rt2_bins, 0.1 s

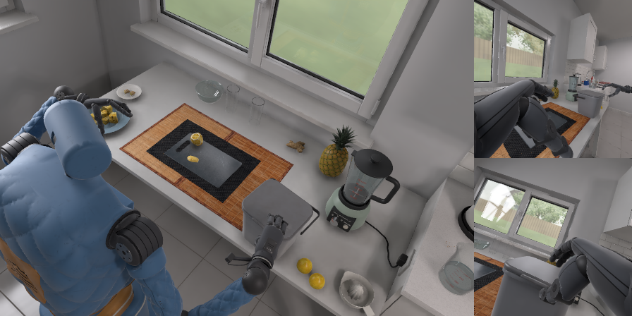R 414 -480 232, 65 35 -68, 74 -6 67, 56, tips 17 11 124, 27 83 125, 6 83 125, -16 84 121. L 422 228 266, -10 -81 -57, -81 40 -43, 96, tips 17 13 122, 29 -106 123, 6 -107 125, -18 -107 121. Camera -219 -683 1241, 60 33 -73, 58 -81 10

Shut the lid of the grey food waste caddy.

0 124 128 140 128 128 128 44 128 128 128 128 128 128 128 128 128 128 128 128 128 128 128 128 128 128 0 128 128 128 128 128 128 128 128 128 128 128 128
